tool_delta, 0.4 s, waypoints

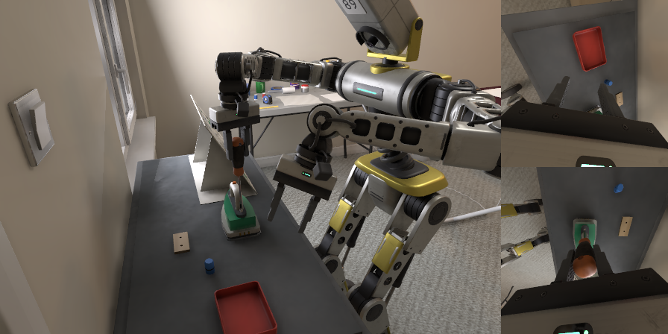R -46 322 759, 0 100 0, -87 0 -48, 33. L 56 383 548, -37 91 -18, -92 -32 24, 54. Base. Camera 574, -2 43 90, 100 4 0

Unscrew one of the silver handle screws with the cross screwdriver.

R500502499500500602468 L500500500 B500500500
